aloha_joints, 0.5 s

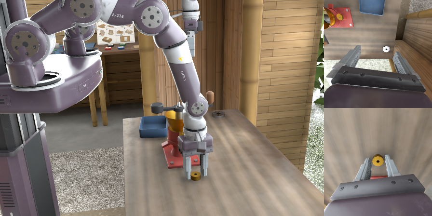R joints -13 61 29 73 1 17 -98, 463 -95 20, 0 0 -100, -94 -35 0, 42. L joints 18 26 10 97 0 48 -18, 454 320 318, 0 0 -100, 0 100 0, 94. Torso joints 826. Base. Camera 453 -956 552, -9 93 -35, 100 8 -5
[0.319, 0.452, 0.174, 1.687, -0.007, 0.829, -0.314, 1.00, -0.228, 1.059, 0.511, 1.266, 0.010, 0.305, -1.715, 0.45, 0.826, 0.000, 0.000, 0.000]

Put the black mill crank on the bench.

[0.319, 0.439, 0.199, 1.672, -0.007, 0.831, -0.315, 1.00, -0.229, 0.869, 0.430, 1.474, 0.012, 0.374, -1.369, 0.62, 0.826, 0.000, 0.000, 0.000]
